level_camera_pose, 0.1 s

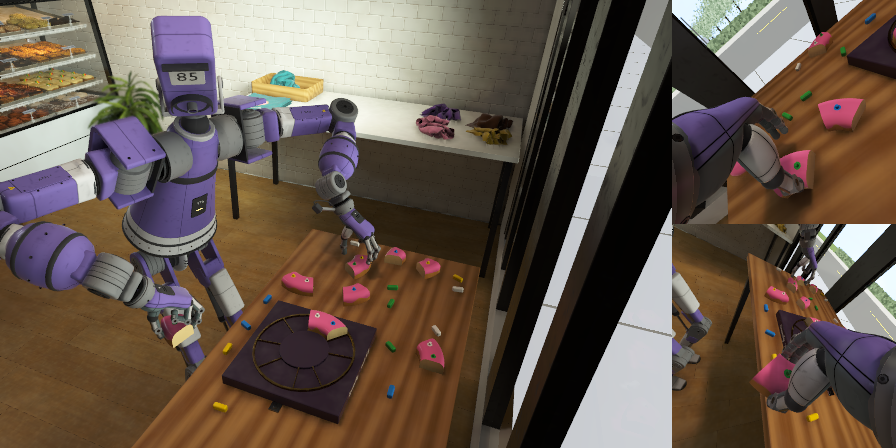R -327 728 757, 0 100 0, 80 0 59, 51, tips 15 14 124, 23 79 125, 6 79 125, -10 43 56. L 90 782 1134, 0 100 0, -88 0 48, 68, tips 15 -5 125, 24 -88 125, 6 -88 125, -10 -40 66. Base. Camera 855, 2 51 86, 100 -3 0
R418682439500600500580500559051t500500500i500500500m500500500r500500500 L522696533500600500412500548068t500500500i500500500m500500500r500500500 B500500500

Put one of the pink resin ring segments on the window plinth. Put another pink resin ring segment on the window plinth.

R418682439500600500580500559036t502529494i499484498m499485496 L524697539500600500418500557069i500499500m500499500r500500499
